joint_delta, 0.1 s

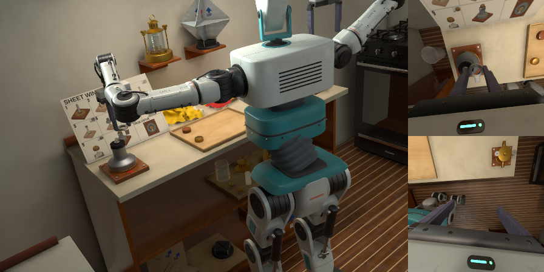R joints 7 120 23 104 -52 108 -155, 311 -402 1218, 0 0 -100, 0 -100 0, 128. L joints 88 86 -72 93 91 -105 19, 379 536 1035, 1 -1 -100, 21 -98 1, 43. Torso joints 383. Base. Camera -1112 752 1648, 84 -31 -44, -40 -90 -13

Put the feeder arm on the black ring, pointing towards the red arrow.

R499500500500500500500500 L487528499474490512446490 B500500500
